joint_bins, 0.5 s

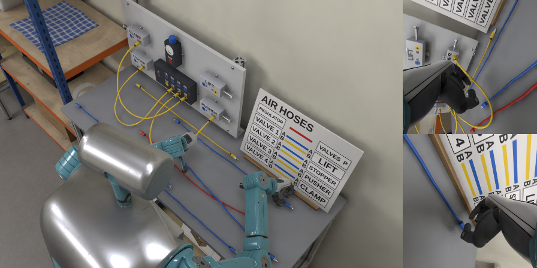R joints 48 13 -46 81 -9 -85 31, 609 -192 28, 6 -47 -88, 100 0 7, 6, tips 18 32 107, 18 62 108, 6 44 74. L joints 35 25 -40 123 -9 -109 25, 479 232 97, 6 47 -88, -100 -1 -7, 6, tips 18 -32 106, 18 -62 108, 7 -43 74. Torso joints 301. Base. Camera -156 -495 1337, 45 45 -77, 70 -71 0

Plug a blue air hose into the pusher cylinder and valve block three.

124 125 125 113 121 143 136 17 128 128 128 128 128 128 128 128 128 128 128 128 128 128 128 128 16 128 128 128 128 128 128 128 128 128 128 128 128 128
